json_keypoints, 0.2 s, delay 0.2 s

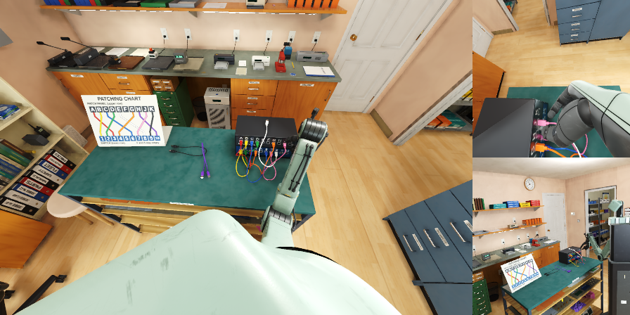R 568 379 1042, 5 77 -63, 53 -56 -64, 8, tips 20 37 148, 21 77 150, 8 52 89, -13 49 80. Base. Head 59 52. Camera 69 64 1606, 32 53 -79, 86 -51 0
{"arm": {"points": [562.5, 286.8, 1118.2, 560.6, 387.3, 1051.2, 575.5, 371.5, 1033.0], "thumb": [19.8, 36.9, 148.4], "index": [20.7, 76.5, 149.6], "middle": [8.2, 52.1, 89.1], "ring": [-13.4, 48.6, 79.8]}, "base": [0.0, 0.0, 0.000], "head": [1.030, 0.907]}

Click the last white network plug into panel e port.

{"arm": {"points": [531.9, 332.6, 1162.9, 542.1, 419.8, 1079.8, 561.1, 402.1, 1068.4], "thumb": [20.0, 36.5, 148.4], "index": [20.6, 76.3, 149.6], "middle": [8.2, 52.3, 89.0], "ring": [-13.4, 48.6, 79.9]}}
